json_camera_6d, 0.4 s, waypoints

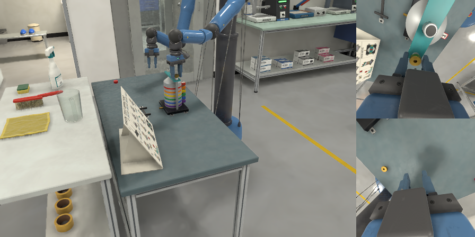R -179 -364 2029, 1 97 25, -100 0 5, 34. L -10 -247 1665, 2 88 48, 85 -27 45, 38. Base. Camera 822, -2 -88 -48
{"right": {"position": [-0.179, -0.364, 2.029], "rotation": [-0.053, 0.253, -0.966, -0.999, 0.000, 0.054], "gripper": 0.034}, "left": {"position": [-0.010, -0.247, 1.665], "rotation": [-0.528, -0.398, 0.750, 0.849, -0.272, 0.453], "gripper": 0.038}, "base": [0.000, 0.000, 0.000]}

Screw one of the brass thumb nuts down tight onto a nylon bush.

{"right": {"position": [-0.179, -0.364, 2.029], "rotation": [-0.054, 0.253, -0.966, -0.998, 0.000, 0.056], "gripper": 0.034}, "left": {"position": [-0.010, -0.247, 1.665], "rotation": [-0.992, -0.039, 0.119, 0.122, -0.481, 0.868], "gripper": 0.038}, "base": [0.001, 0.000, 0.000]}
